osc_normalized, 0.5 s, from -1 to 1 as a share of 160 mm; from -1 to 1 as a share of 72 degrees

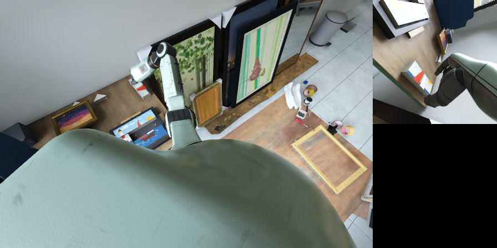R 437 604 90, 19 54 -82, -94 34 0, 48, tips 20 10 149, 20 102 150, 8 52 90, -13 48 80. Base. Camera 80 37 799, 35 25 -90, 58 -81 0

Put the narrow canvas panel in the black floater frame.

[-0.053, 0.085, -0.080, 0.000, 0.001, 0.055, 0.16, 0.000, 0.000, 0.000, 0.000, 0.000, 0.000, 0.000, 0.000, 0.000, 0.000, 0.000, 0.000, 0.000, 0.000, 0.000]
